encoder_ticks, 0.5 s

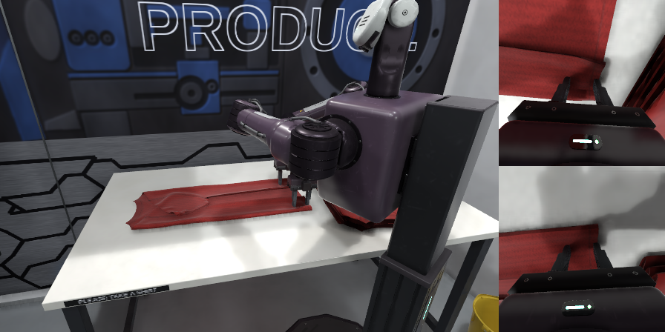R joints 96 38 -117 93 -66 3 -6, 498 -203 816, 0 0 -100, -49 -87 0, 44. L joints 92 -9 -110 93 -69 0 163, 335 -108 817, 1 0 -100, -49 -87 0, 44. Torso joints 699. Base. Camera -234 673 1400, 68 -61 -41, -66 -75 1
3136,2479,716,3102,1294,2080,1980,44,3095,1945,791,3106,1264,2053,3898,44,699,0,0,2048

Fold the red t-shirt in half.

3131,2473,716,3094,1300,2085,1972,36,3094,1951,789,3107,1265,2054,3893,36,698,0,0,2048
